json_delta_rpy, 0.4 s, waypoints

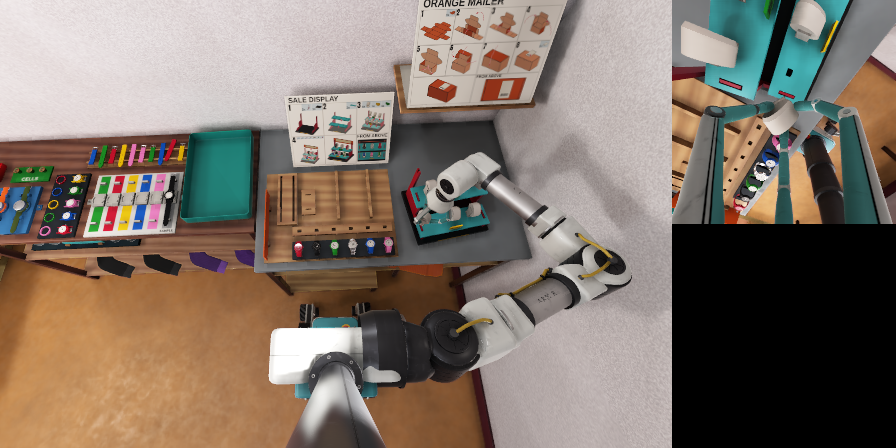R 442 -332 145, 3 1 -100, -100 -2 -3, 34, tips 0 -24 199, 20 11 199, -21 12 199. Base. Camera 34 -11 1156, 36 0 -93, -2 -100 -1

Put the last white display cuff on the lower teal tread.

{"arm": {"position": {"x": 11.1, "y": -37.4, "z": -19.1}, "rotation": {"roll": 1.6, "pitch": 0.6, "yaw": -36.4}, "grip": 0.11, "thumb": {"thumb_x": 0.0, "thumb_y": 10.1, "thumb_z": -3.0}, "index": {"index_x": -13.0, "index_y": -6.7, "index_z": -4.0}, "middle": {"middle_x": 13.0, "middle_y": -8.2, "middle_z": -4.0}}, "base": {"forward": 0.1, "left": -0.2, "turn_left": 0.0}}
